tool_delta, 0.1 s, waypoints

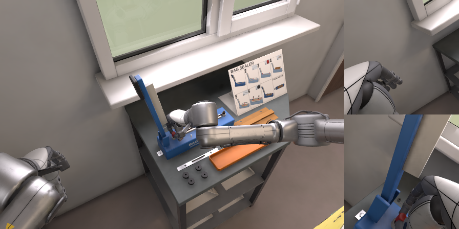R -30 706 542, -12 99 -1, -61 -7 79, 0, tips 18 38 122, 19 62 123, 7 47 72, -11 44 63. L -323 536 284, 8 100 4, 47 0 -88, 104, tips 9 10 133, 25 -112 135, 6 -113 135, -11 -113 131. Base. Camera 1506, -4 73 68, 100 5 0

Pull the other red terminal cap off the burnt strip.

R502501487500501500499t504531484i506473480m500500497r500500499 L501501499500500500500m500500500 B500500500
